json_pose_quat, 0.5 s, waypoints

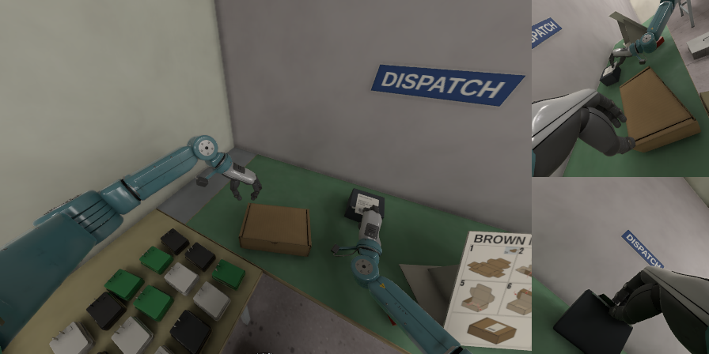R 592 -296 83, 83 -31 -47, 44 -16 88, 0, tips 15 38 125, 21 52 126, 4 53 126. L 553 134 150, 0 -1 -100, -26 97 -1, 30, tips 15 -24 125, 21 -69 125, 4 -69 126. Base. Camera 148 11 601, 75 10 -66, 13 -99 0
{"right": {"position": [0.592, -0.296, 0.083], "rotation": [0.422, 0.704, 0.490, 0.292], "gripper": 0.000, "thumb": [0.015, 0.038, 0.125], "index": [0.021, 0.052, 0.126], "middle": [0.004, 0.053, 0.126]}, "left": {"position": [0.553, 0.134, 0.150], "rotation": [0.002, -0.130, 0.992, -0.003], "gripper": 0.030, "thumb": [0.015, -0.024, 0.125], "index": [0.021, -0.069, 0.125], "middle": [0.004, -0.069, 0.126]}, "base": [0.000, 0.000, 0.000]}

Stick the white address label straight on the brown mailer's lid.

{"right": {"position": [0.593, -0.297, 0.117], "thumb": [0.017, 0.054, 0.119], "index": [0.019, 0.040, 0.121], "middle": [0.004, 0.049, 0.123]}, "left": {"position": [0.552, 0.134, 0.150], "index": [0.021, -0.070, 0.126], "middle": [0.004, -0.069, 0.125]}}
